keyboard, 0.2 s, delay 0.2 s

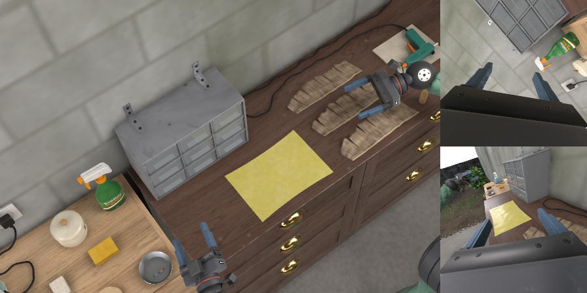R 269 1506 1025, -94 17 -28, -28 3 96, 98. L -215 1445 585, -36 -8 93, -81 53 -27, 86. Camera 1667, -8 86 51, 100 9 0

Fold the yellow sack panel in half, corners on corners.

R> a21 f10 s5 i1 q1 l2 x6 L> d21 f7 w4 i9 e3 l15 x9
